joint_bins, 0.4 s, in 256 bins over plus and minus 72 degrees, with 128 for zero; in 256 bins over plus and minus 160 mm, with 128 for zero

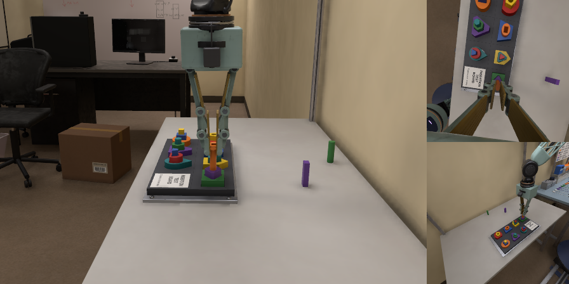R joints -13 27 110 -1 41 -45, 709 152 110, 2 -1 -100, 85 -52 2, 12. Torso joints 30. Base. Camera 246 -591 378, 51 81 -29, 85 -53 1

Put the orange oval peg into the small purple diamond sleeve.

128 129 129 128 126 128 1 128 128 128 128
